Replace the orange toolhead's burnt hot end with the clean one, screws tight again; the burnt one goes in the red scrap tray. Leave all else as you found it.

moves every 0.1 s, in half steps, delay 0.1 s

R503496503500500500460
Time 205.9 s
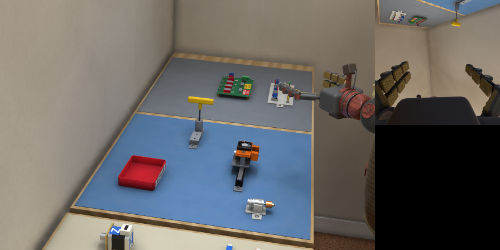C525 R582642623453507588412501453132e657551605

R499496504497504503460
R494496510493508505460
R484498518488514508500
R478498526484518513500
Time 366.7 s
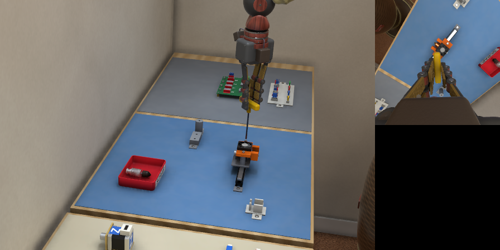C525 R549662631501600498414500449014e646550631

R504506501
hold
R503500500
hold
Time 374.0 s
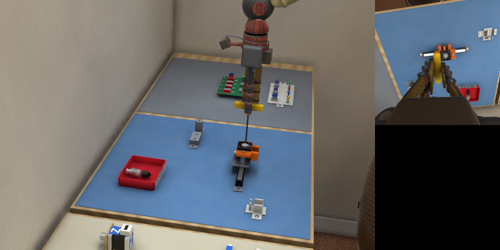C525 R549664631501600500466500406014e645550630

R504498501500620500500
R504498501500620500500
R504498501500620500500
R503498500500618500500
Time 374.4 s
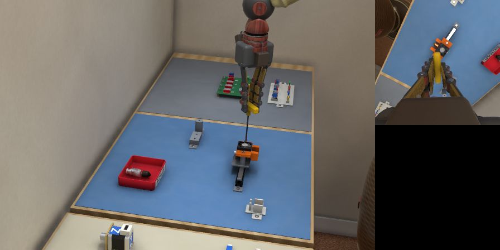C525 R549664631501600499406501466014e645550630

R502498501500618500500
R502498501500620500500
R503498503500620500500
R504498501499620502500
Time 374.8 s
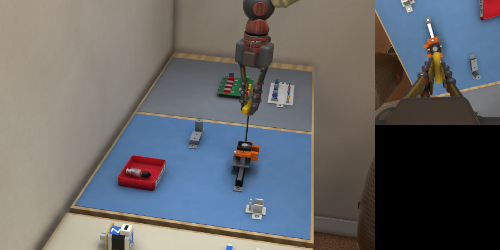C525 R549664631501600500414501551014e645550630

R504498501499620502500
R503498500500620500500
R503498500500620500500
R503498500500620500500
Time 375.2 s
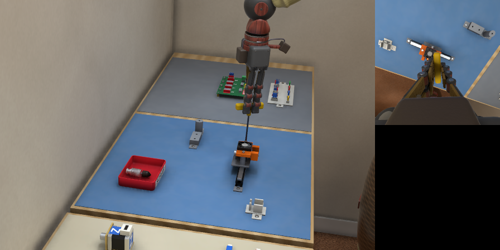C525 R549664631500600500486500599014e645550630

R503498503499618502500
R503498503499618502500
R502498501499620502500
R503498500500620500500
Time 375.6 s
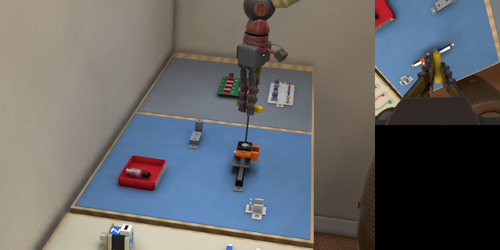C525 R549664631500600500567500574014e645550630

R503498500500620500500
R503498500500620500500
R503498503499620502500
R503498503499620502500
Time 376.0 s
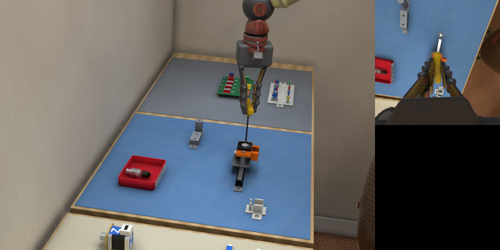C525 R549664631501600501600499494014e645550630

R504498501500612500500
R503498500500570500500
hold
R503498500500504500500
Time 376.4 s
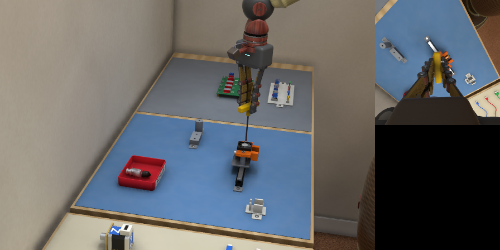C525 R549664631501600500569499428014e645550630

hold
hold
R503492503
R503488503500492500500
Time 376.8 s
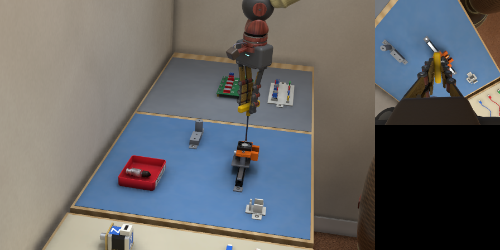C525 R549664631501600501568500427014e644550630

R504486501500450500500
R503490500500406500500
R503494500500384500500
R502496501500382500500
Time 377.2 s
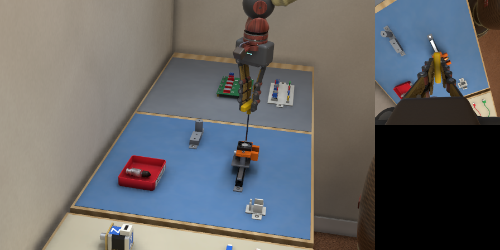C525 R549662631501600501589499455014e645550630

R503496503500382500500
R503496503500380500500
R504496501500380500500
R503496500500380500500
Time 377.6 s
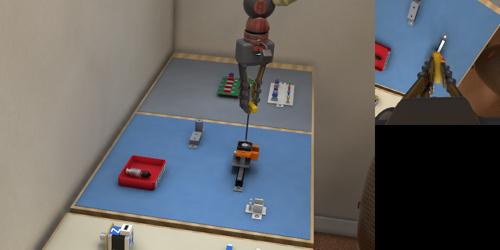C525 R549662631500600501591499541014e646550630

R503496500500380500500
R502496501500382500500
R503498503500382500500
R502498501500380500500
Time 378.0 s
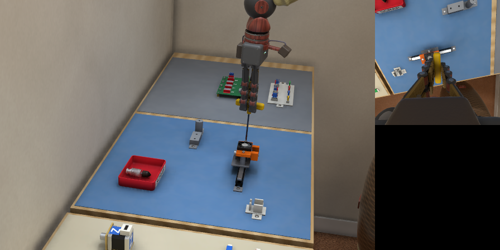C525 R549662631500600500526500597014e646550630

R503496500501380498500
R503496500501380498500
R503496500500380500500
R503496503500380500500
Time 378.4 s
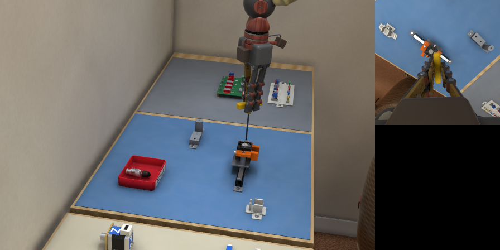C525 R549662631500600500441500581014e646550630

R503496503500382500500
R503496503500382500500
R503498500500380500500
R503496500500380500500
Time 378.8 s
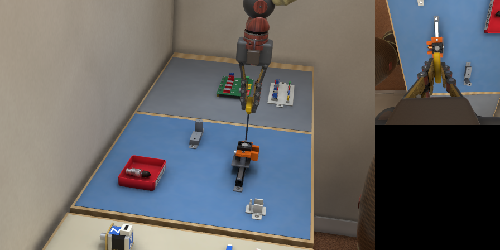C525 R549662631501600500400501506014e645550630

R503496500500380500500
R503496503500380500500
R503498503500380500500
R503498500500388500500
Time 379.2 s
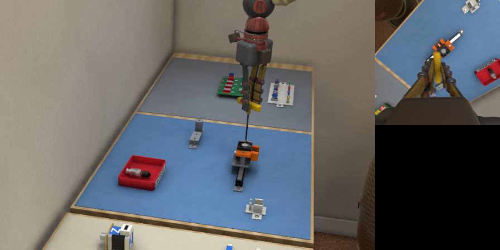C525 R549662631501600500433501426014e645550630

R503496500500430500500
hold
R503496503500496500500
hold
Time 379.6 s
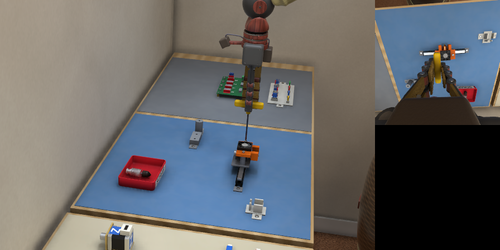C525 R549662631501600500480500402014e645550630

hold
hold
R503498500
R504500498
R503504500
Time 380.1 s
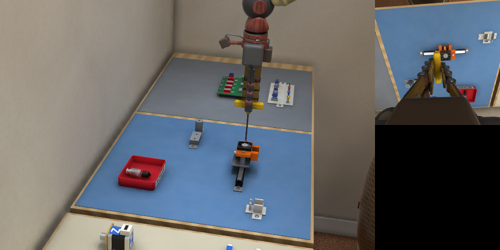C525 R549663631501600500480500402014e645550630

R504506501500508500500
R503504503500550500500
R503498503500594500500
R503498503500614500500
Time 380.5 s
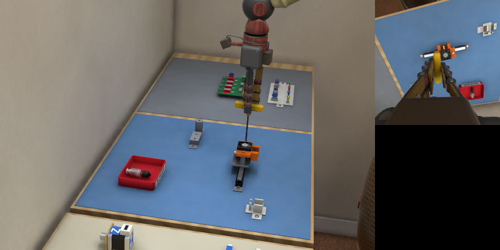C525 R549664631501600500457501410014e645550630

R504498501500618500500
R503498500500620500500
R503498500500620500500
R503498500500620500500
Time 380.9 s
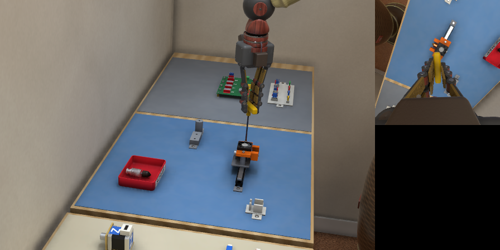C525 R549664631501600500403501476014e645550630

R503498503500620500500
R503498503499620502500
R503498503499620502500
R503498500500618500500
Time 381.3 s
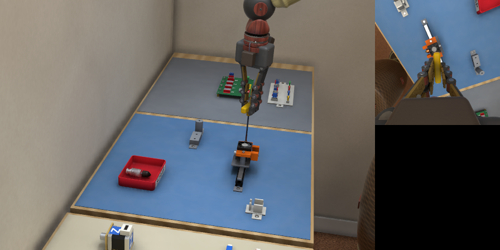C525 R549664631500600500420500561014e645550630

R503498500500618500500
R503498500500620500500
R504498501499620502500
R503498503499620502500
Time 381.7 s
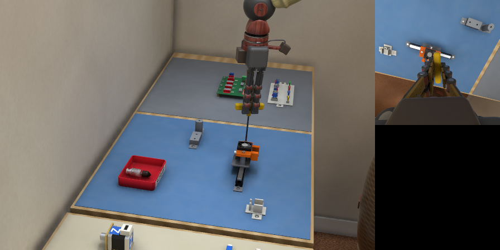C525 R549664631500600500497500600014e645550630

R502498501500620500500
R502498501500620500500
R503498500500620500500
R504498501499618502500
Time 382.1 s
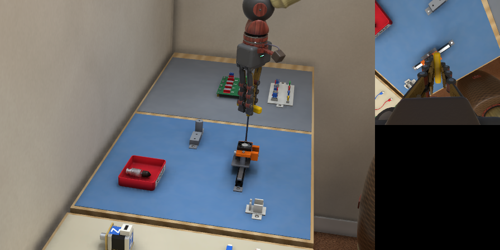C525 R549664631501600501576499565014e645550630

R504498501499618502500
R503498500500620500500
R503498500500620500500
R503498500500620500500
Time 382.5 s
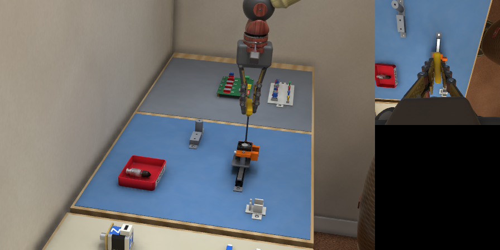C525 R549664631501600501599499483014e645550630

R503498503499612502500
R503498503499570502500
R503498500500526500500
R503498500
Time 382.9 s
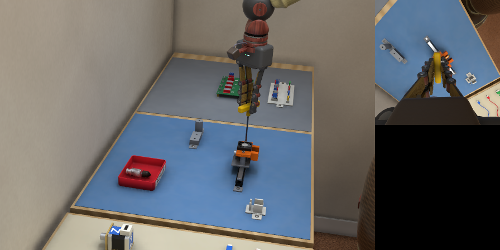C525 R549664631501600500568499427014e645550630

hold
hold
R503492503
R502488501500492500500
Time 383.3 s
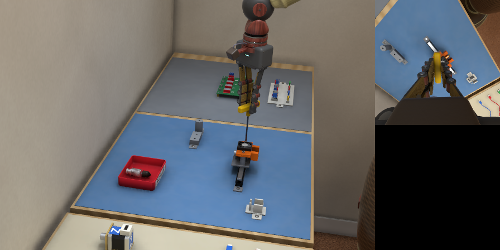C525 R549664631501600501568500427014e644550630

R503486500500450500500
R503490500500406500500
R504494501500386500500
R503496503500382500500
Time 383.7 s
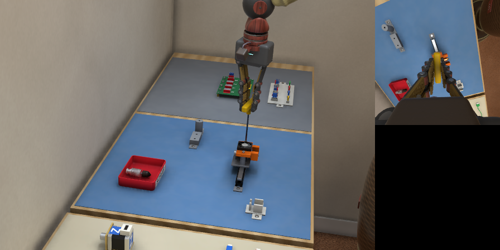C525 R549662631501600501594499465014e645550630

R503496503500380500500
R502496501500380500500
R503496500500382500500
R503496500500382500500
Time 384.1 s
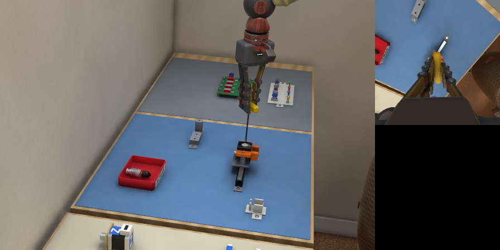C525 R549662631500600501586499551014e646550630

R504496501500380500500
R503496503500380500500
R502498501500380500500
R502498501500380500500
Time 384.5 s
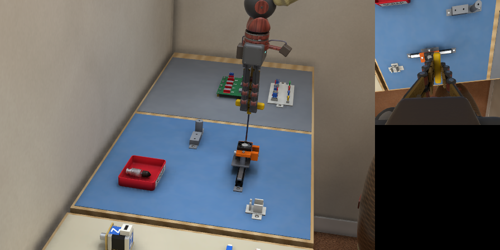C525 R549662631500600500515500599014e646550630

R503496500501380498500
R503496500500382500500
R503496500500382500500
R503496503500380500500
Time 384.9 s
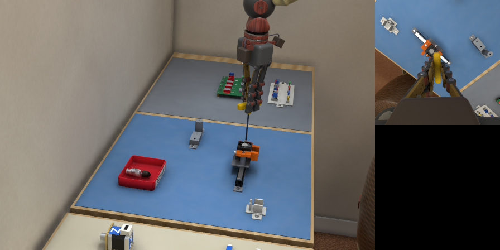C525 R549663631500600500433501574014e646550630

R503496503500380500500
R504498501500380500500
R503498500500380500500
R503496500500380500500
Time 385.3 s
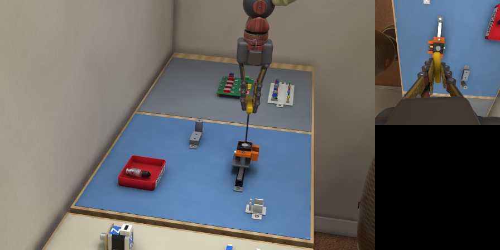C525 R549663631501600499400501495014e645550630

R502496501500380500500
R503496503500380500500
R504496501500382500500
R503496500500390500500
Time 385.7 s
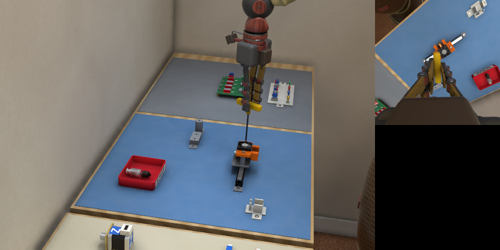C525 R549663631501600500441501419014e645550630

R503496500500430500500
R503498503500474500500
R503498503
hold
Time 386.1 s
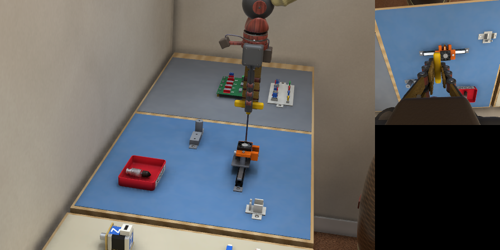C525 R549663631501600500480501402014e645550630

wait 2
R503500500
R503504500500498500500
R503506500500506500500
R503502503499550502500
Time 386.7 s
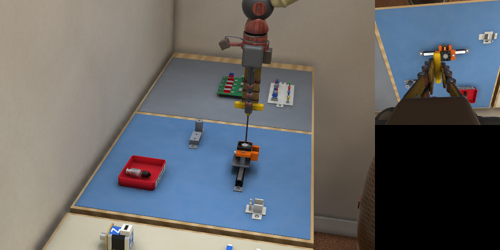C525 R549664631502600500480501402014e644550630

R503498503499594502500
R503498503499614502500
R503498500500618500500
R503498500500620500500
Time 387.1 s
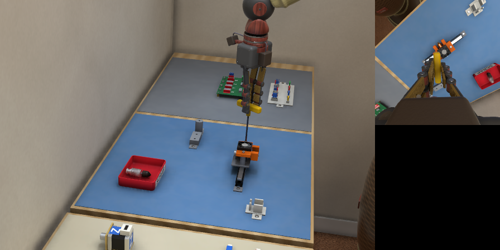C525 R549664631501600499423500437014e645550630

R503498500500620500500
R503498500500620500500
R502498501500620500500
R503498503499620502500
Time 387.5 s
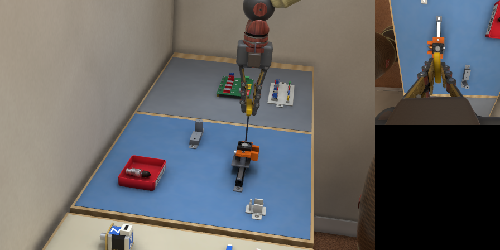C525 R549664631501600500402501520014e645550630

R503498503499620502500
R504498501499618502500
R503498500500618500500
R503498500500620500500
